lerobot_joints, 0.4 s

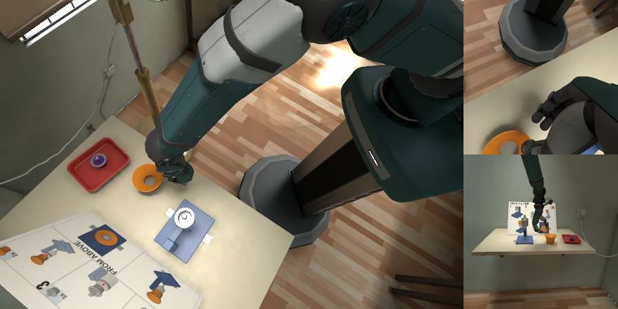R joints -1 59 93 27 -154, 598 -22 114, 55 -26 -79, -71 34 -61, 26, tips 15 27 124, 21 67 125, 4 67 125. Torso joints 799. Base. Camera 531 220 787, -18 -36 -92, -97 20 11
{"j1.pos": -0.7, "j2.pos": 59.3, "j3.pos": 92.5, "j4.pos": 27.5, "j5.pos": -153.8, "grip.pos": 27, "thumb_x.pos": 14.7, "thumb_y.pos": 26.6, "thumb_z.pos": 124.3, "index_x.pos": 21.2, "index_y.pos": 67.1, "index_z.pos": 124.9, "middle_x.pos": 3.7, "middle_y.pos": 67.3, "middle_z.pos": 125.0, "t1.pos": 798.9, "forward.pos": 0.0, "left.pos": 0.0, "turn_left.pos": 0.0}

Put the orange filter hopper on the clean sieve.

{"j1.pos": 0.3, "j2.pos": 62.7, "j3.pos": 91.1, "j4.pos": 26.1, "j5.pos": -168.3, "grip.pos": 27, "thumb_x.pos": 14.8, "thumb_y.pos": 27.1, "thumb_z.pos": 124.3, "index_x.pos": 21.2, "index_y.pos": 66.5, "index_z.pos": 124.9, "middle_x.pos": 3.7, "middle_y.pos": 66.8, "middle_z.pos": 124.9, "t1.pos": 798.9, "forward.pos": 0.0, "left.pos": 0.0, "turn_left.pos": 0.0}
